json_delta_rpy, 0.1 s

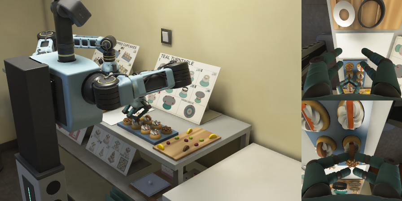R 399 51 60, 0 27 -96, -100 0 0, 6, tips 19 -11 109, 19 11 108, -19 10 108, -19 -10 108. L 413 255 165, 0 0 -100, 100 0 0, 43, tips 19 30 131, 19 -30 131, -19 -30 131, -19 29 131. Base. Camera -552 -1180 774, 60 70 -37, 76 -65 -1

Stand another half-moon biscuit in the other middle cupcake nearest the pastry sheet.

{"right": {"position": {"x": -0.3, "y": 0.0, "z": 0.1}, "grip": 0.04}, "left": {"position": {"x": -0.2, "y": -0.5, "z": 0.2}}}
